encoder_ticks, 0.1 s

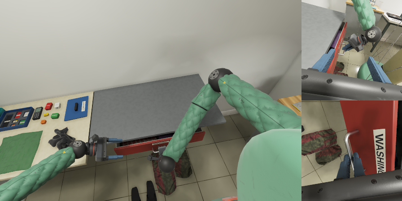R joints 78 9 -135 116 -157 86 51, 538 34 665, 65 -8 -76, 75 -9 65, 10. L joints 64 75 -98 117 -29 45 -105, 538 263 869, -11 -92 -38, -99 12 0, 81. Torso joints 712. Base. Camera 145 148 1645, 64 -13 -75, -28 -96 -7
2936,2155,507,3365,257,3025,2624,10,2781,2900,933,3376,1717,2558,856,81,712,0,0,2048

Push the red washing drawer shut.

2942,2158,506,3351,252,3021,2621,7,2781,2900,933,3376,1717,2557,855,81,712,0,0,2048
